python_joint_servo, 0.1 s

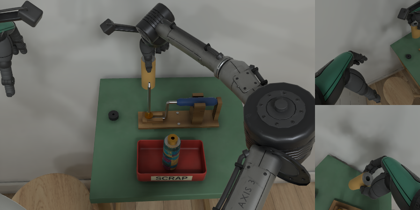R joints 123 45 -115 78 80 -56 47, 688 -272 145, 0 -1 -100, 99 -14 1, 32, tips 15 22 124, 24 70 126, 7 69 125, -10 40 59, -21 39 53. L joints 118 25 -76 99 73 -98 71, 522 7 294, 0 0 -100, -100 0 0, 96, tips 15 12 123, 21 -106 124, 4 -106 125, -13 -107 122, -28 -104 102. Torso joints 184. Base. Camera 47 -195 708, 65 -11 -75, -13 -99 3
right.servo_j([2.147, 0.778, -2.013, 1.368, 1.398, -0.974, 0.824])
right.gripper.move(0.032)
right.move_thumb(0.015, 0.022, 0.124)
right.move_index(0.024, 0.070, 0.126)
right.move_middle(0.007, 0.069, 0.125)
right.move_ring(-0.010, 0.040, 0.059)
right.move_little(-0.021, 0.039, 0.053)
left.servo_j([2.061, 0.443, -1.328, 1.734, 1.267, -1.702, 1.233])
left.gripper.move(0.096)
left.move_thumb(0.015, 0.012, 0.123)
left.move_index(0.021, -0.106, 0.124)
left.move_middle(0.004, -0.106, 0.125)
left.move_ring(-0.013, -0.107, 0.122)
left.move_little(-0.028, -0.104, 0.102)
torso.move(0.184)
base.move(0.000, 0.000, 0.000)

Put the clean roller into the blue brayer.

right.servo_j([2.246, 0.845, -1.984, 1.477, 1.419, -1.083, 0.824])
right.gripper.move(0.017)
right.move_thumb(0.016, 0.037, 0.121)
right.move_index(0.023, 0.060, 0.124)
right.move_middle(0.006, 0.063, 0.123)
right.move_ring(-0.010, 0.040, 0.057)
right.move_little(-0.021, 0.040, 0.053)
left.servo_j([2.059, 0.444, -1.329, 1.736, 1.266, -1.701, 1.234])
torso.move(0.185)
